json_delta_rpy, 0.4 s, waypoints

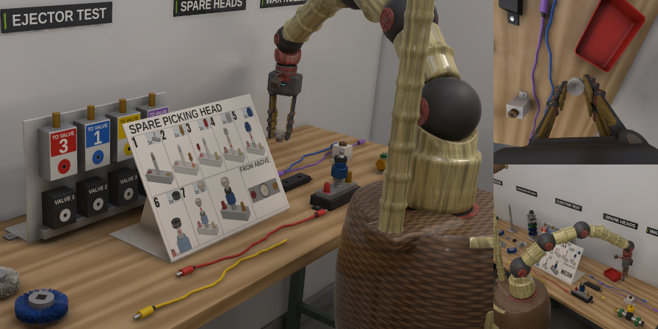R 774 -213 79, 2 0 -100, 84 53 2, 34. Base. Camera -800 1128 692, 75 -58 -33, -60 -80 6

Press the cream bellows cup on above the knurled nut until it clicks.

{"arm": {"position": {"x": -139.0, "y": 33.7, "z": 43.3}, "rotation": {"roll": 0.3, "pitch": 0.6, "yaw": 6.9}, "grip": 0.00}}
